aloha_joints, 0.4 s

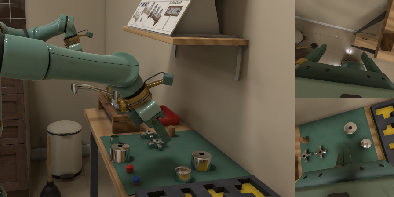R joints 121 76 -118 102 -121 56 18, 590 -444 77, 58 1 -82, 1 -100 0, 0. L joints 72 68 -48 129 113 -117 -87, 473 308 120, 34 0 -94, 0 -100 0, 110. Torso joints 229. Base. Camera 298 -1183 385, 30 92 -25, 95 -30 4
[1.260, 1.193, -0.835, 2.257, 1.964, -2.046, -1.524, 1.00, 2.116, 1.322, -2.064, 1.778, -2.114, 0.971, 0.322, 0.00, 0.229, 0.000, 0.000, 0.000]

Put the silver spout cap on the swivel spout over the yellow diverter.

[1.260, 1.193, -0.835, 2.257, 1.964, -2.046, -1.524, 1.00, 2.027, 1.314, -2.035, 1.522, -1.870, 0.854, 0.035, 0.48, 0.229, 0.000, 0.000, 0.000]
